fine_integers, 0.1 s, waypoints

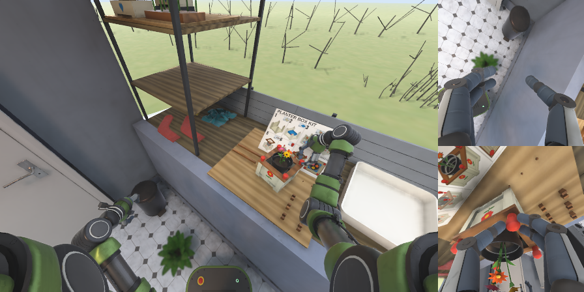R 610 -455 179, -9 23 -97, -98 -22 4, 20, tips 0 -18 145, 12 19 146, -12 21 147. L 371 388 126, 37 18 -91, 90 -30 31, 50, tips 0 34 146, 12 -33 147, -12 -33 146. Base. Head 0 46. Camera 114 -2 798, 70 0 -72, 0 -100 0
61032,-45474,17908,-23377,18809,3196,2016,0,-1760,14508,1152,1859,14635,-1151,2073,14670,37094,38818,12568,23854,18091,6241,4989,0,3386,14577,1152,-3327,14679,-1152,-3298,14649,0,0,0,-9,7979

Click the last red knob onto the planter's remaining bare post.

61066,-45496,19061,-23513,18915,2881,2697,0,-2287,14512,1151,2262,14635,-1151,2484,14675,37114,38780,12576,23848,18089,6240,5006,0,3459,14576,1151,-3338,14673,-1152,-3260,14644,4,0,3,160,7997
